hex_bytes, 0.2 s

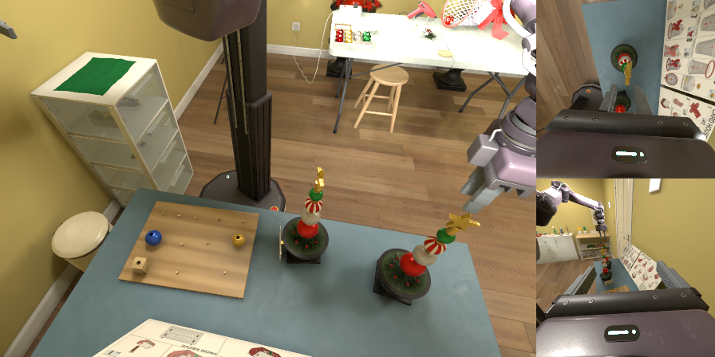R -532 213 490, 86 7 -51, -50 -10 -86, 110. L 347 363 256, 2 100 -5, -37 -4 -93, 30. Base. Camera 765, 1 78 63, 100 -1 0

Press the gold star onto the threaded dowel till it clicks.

8008008008008008000006927547E16E28C4800BA1800800800
